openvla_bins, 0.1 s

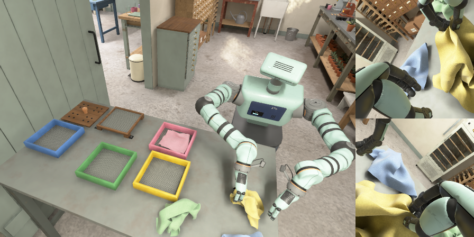R 244 322 843, -7 82 57, -31 53 -79, 1, tips 13 33 103, 18 46 104, 3 47 104. L 375 361 805, -5 77 63, 75 -39 53, 31, tips 13 -18 105, 18 -61 106, 3 -61 105. Base. Camera 858, 4 -77 -63

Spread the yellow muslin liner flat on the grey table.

126 118 124 125 123 126 0 128 128 128 128 128 128 128 128 128 128 128 128 128 128 128 97 128 128 128 128 128 128 128 128 128 128 128 128
